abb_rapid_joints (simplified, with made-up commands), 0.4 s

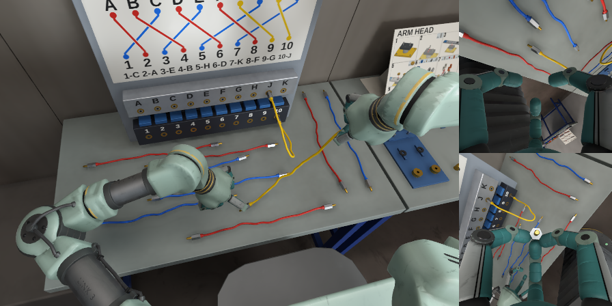R joints 136 42 -92 128 146 -121 -52, 406 -196 1212, 49 -14 -86, -87 1 -50, 6, tips 0 -16 134, 9 9 130, -4 2 129. L joints 80 42 -69 130 119 -94 -87, 394 65 1004, 7 -45 -89, 92 -32 24, 42, tips 0 29 133, 25 -14 132, -25 -15 133. Torso joints 353. Base. Camera 74 168 1698, 55 -16 -82, -23 -97 3
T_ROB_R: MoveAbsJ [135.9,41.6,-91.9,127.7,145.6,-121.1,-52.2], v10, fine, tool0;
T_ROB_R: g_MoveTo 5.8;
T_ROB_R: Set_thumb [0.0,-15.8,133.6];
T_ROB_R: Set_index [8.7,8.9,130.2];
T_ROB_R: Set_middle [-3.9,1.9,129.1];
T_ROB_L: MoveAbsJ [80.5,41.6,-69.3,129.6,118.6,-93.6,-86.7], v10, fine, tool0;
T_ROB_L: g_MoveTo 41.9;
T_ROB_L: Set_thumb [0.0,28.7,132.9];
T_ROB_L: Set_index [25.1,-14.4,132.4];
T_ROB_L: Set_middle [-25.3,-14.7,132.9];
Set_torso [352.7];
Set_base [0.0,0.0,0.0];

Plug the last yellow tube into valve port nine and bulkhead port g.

T_ROB_R: MoveAbsJ [135.7,41.8,-91.9,127.9,145.4,-121.1,-52.2], v10, fine, tool0;
T_ROB_R: g_MoveTo 0.0;
T_ROB_R: Set_thumb [0.0,-11.5,130.9];
T_ROB_R: Set_index [6.2,4.0,127.4];
T_ROB_R: Set_middle [-3.2,2.1,128.5];
T_ROB_L: g_MoveTo 42.4;
T_ROB_L: Set_thumb [0.0,28.6,133.3];
T_ROB_L: Set_index [25.1,-14.4,132.3];
T_ROB_L: Set_middle [-25.2,-14.7,132.9];
